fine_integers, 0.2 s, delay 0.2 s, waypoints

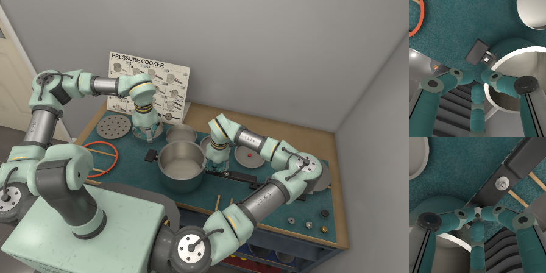R 442 -211 134, 0 0 -100, -99 -16 0, 11, tips 0 -12 145, 12 7 146, -13 7 145. L 444 62 227, 0 0 -100, 89 -46 0, 13, tips 0 15 147, 12 -7 146, -12 -7 146. Base. Camera -120 -245 976, 64 10 -76, 24 -97 7
44162,-21109,13353,-23871,20417,-56,1119,0,-1247,14517,1180,662,14560,-1290,723,14534,44388,6177,22659,-26840,-16250,44,1252,0,1452,14654,1200,-725,14638,-1242,-696,14644,0,0,0

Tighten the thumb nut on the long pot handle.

44173,-21122,13150,-11250,29258,-4,52,0,-760,14281,485,256,14160,-635,323,14184,44431,6205,22616,-26841,-16253,-58,1266,0,1340,14587,1225,-753,14653,-1276,-712,14661,6,-3,0
